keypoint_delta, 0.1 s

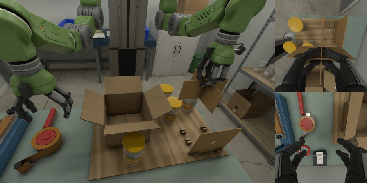R -253 324 281, 0 100 0, 98 0 18, 86, tips 18 -51 146, 18 51 147, -18 51 147, -18 -51 147. L 279 265 412, 1 100 -1, 19 -1 -98, 0, tips 18 7 146, 18 -6 146, -18 -6 146, -18 7 146. Base. Camera 1365, 4 62 78, 100 -7 0

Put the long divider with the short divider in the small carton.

R499500500496501499505500500t500500500i500500500m500500500r500500500 L447499500498501501498501501t500484492i500525486m500524486r500475486 B500500500
